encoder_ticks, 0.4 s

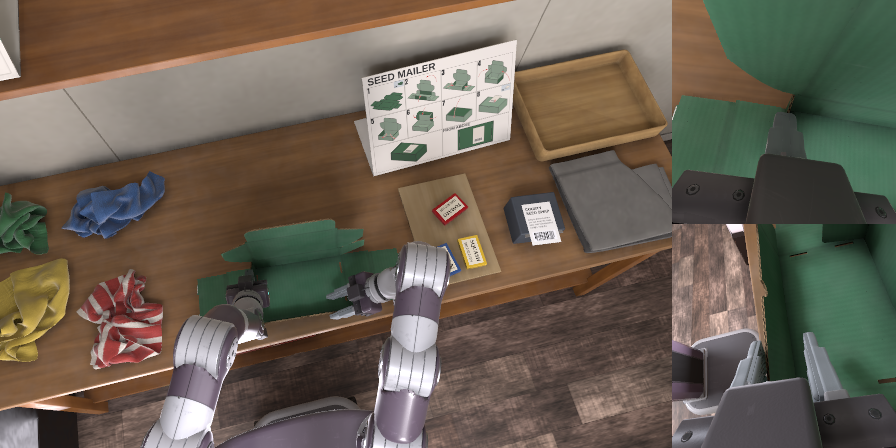R joints 23 53 12 108 -116 -52 10, 391 -160 67, 3 76 -65, 100 -7 -3, 40. L joints -26 30 41 98 28 -34 -8, 510 31 85, 69 -5 -72, -8 -100 -1, 0. Torso joints 706. Base. Camera 95 -93 1390, 36 -9 -93, -24 -97 0
2313,2657,2183,3276,729,1458,2161,40,1748,2395,2511,3157,2370,1664,1955,0,706,0,0,2048

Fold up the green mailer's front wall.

2445,2559,2205,3360,684,1486,2037,9,1750,2401,2511,3153,2368,1666,1955,0,706,0,0,2048
